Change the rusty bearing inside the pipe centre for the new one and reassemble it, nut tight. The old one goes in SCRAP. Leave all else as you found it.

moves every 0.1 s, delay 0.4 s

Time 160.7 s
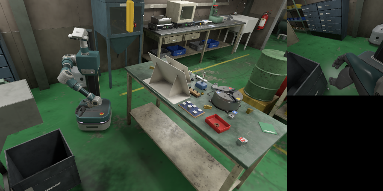C535 R371764541455577454428501570034t515522625i524571625m506572625r490540566l478539560e350684564

hold
hold
R500502501
R500506501e500507500
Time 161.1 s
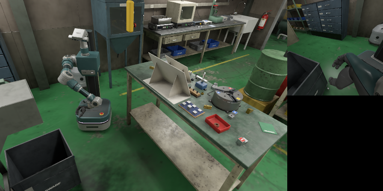C535 R371765541455577454428501570034t515522625i524571625m506572625r490540566l478539560e350684564

R500510500e500511500
R500513500e500515500
R500515500e500517500
R500519501e501520500
R500523501e501523500
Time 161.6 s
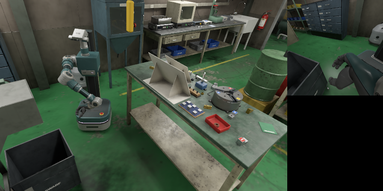C535 R371768541455577454428501570034t515522625i524571625m506572625r490540566l478539560e350687564

R501526501e501526500
R500527501e501527500
R500524501e501525500
R500523500e500524500
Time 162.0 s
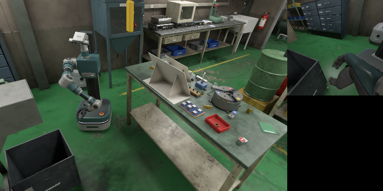C535 R371776541455577454428501570034t515522625i524571625m506572625r490540566l478539560e350695564

R500523500e500524500
R500523501e500524500
R500521501e500523500
R500516501e500518500
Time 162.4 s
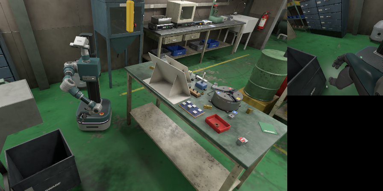C535 R371788541455577454428501570034t515522625i524571625m506572625r490540566l478539560e350706564

R500511500e500512500
R501515500e501516500
R501521500e501522500
R500523501e500524500
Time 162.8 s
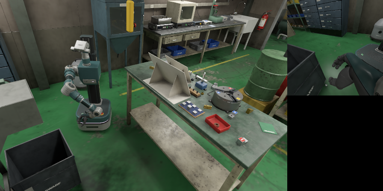C535 R371796541455577454428500570034t515522625i524571625m506572625r490540566l478539560e350714564

R500523501e500524500
R500523501e499524499
R500523500e500525500
R500522500e500523500
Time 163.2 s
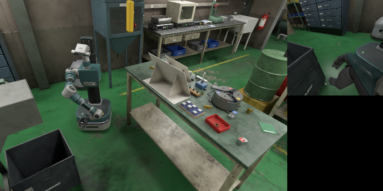C535 R371804541455577454428501570034t515522625i524571625m506572625r490540566l478539560e350722565

R500520500e500521500
R500521501e500522500
R500522501e500523500
R500523501e500524500
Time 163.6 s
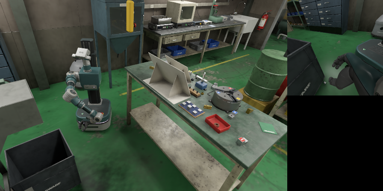C535 R371814541455577454428501570034t515522625i524571625m506572625r490540566l478539560e350732564

R500523500e501524500
R500523500e500524500
R500522500e500523500
R500522501e500523500
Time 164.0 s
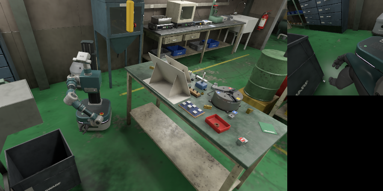C535 R371823541455577454428501570034t515522625i524571625m506572625r490540566l478539560e350742564

R500522501e500523500
R500522500e500524500
R500520500e500522500
R500517500e501518500
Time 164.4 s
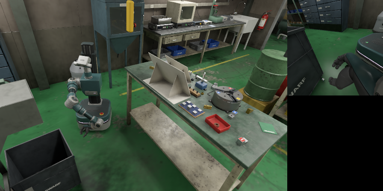C535 R371834541455577454428501570034t515522625i524571625m506572625r490540566l478539560e350751564

R501518500e501519500
R501521500e500523500
R500523501e500524500
R499521501e499521500
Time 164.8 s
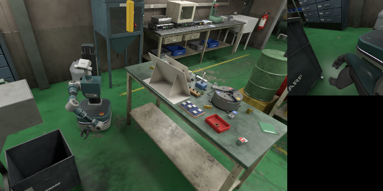C535 R371841541455577454428501570034t515522625i524571625m506572625r490540566l478539560e350760564

R500518500e499519499
R500515500e500518499
R500512500e499515500
R500508501
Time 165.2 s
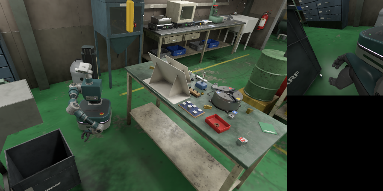C535 R371851541455577454428501570034t515522625i524571625m506572625r490540566l478539560e350769564

R500504500
hold
hold
hold
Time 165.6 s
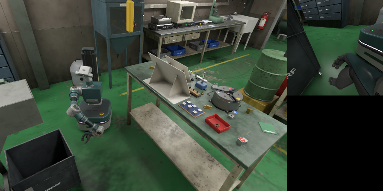C535 R371856541455577454428501570034t515522625i524571625m506572625r490540566l478539560e350775564

R494509497500502499500
R487518494501504499500e484523498
R479526491502506498500e474538497
R475530488502507498500e472542500
R473533487502507498500e480536502
